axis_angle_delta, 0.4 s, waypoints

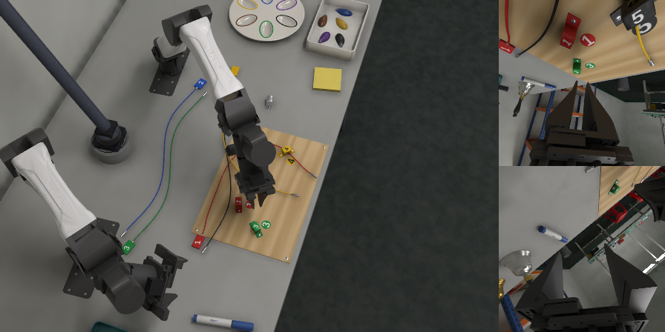R 302 -344 132, 71 32 -63, 7 86 51, 75. L 411 -101 67, 31 -52 -80, 85 53 -1, 16. Camera 578 -748 1340, -14 50 -86, 97 25 -1

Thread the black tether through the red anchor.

right position: 0.0 0.0 0.0
left position: -5.0 -4.0 0.2; rotation: -0.08 -0.09 -0.99 25.0; gripper: 1.6
